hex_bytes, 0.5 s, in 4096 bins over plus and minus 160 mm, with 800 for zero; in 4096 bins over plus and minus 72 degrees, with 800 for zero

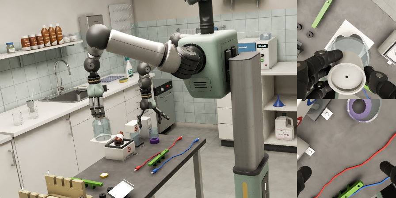R -59 636 1994, 2 100 -5, 96 -1 29, 98, tips 0 -60 145, 23 103 129, 0 55 147, -23 102 129. L -289 459 1680, 0 100 0, -4 0 100, 42, tips 0 31 144, 23 -14 146, 0 -29 146, -23 -18 147. Base. Camera 792, -3 24 97, 99 11 0

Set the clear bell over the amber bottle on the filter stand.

5E53756FA8237A29B378780088980380080080080072D7FF8008008008047FA801800800800C9E800800800800800800800800800800800800800800800
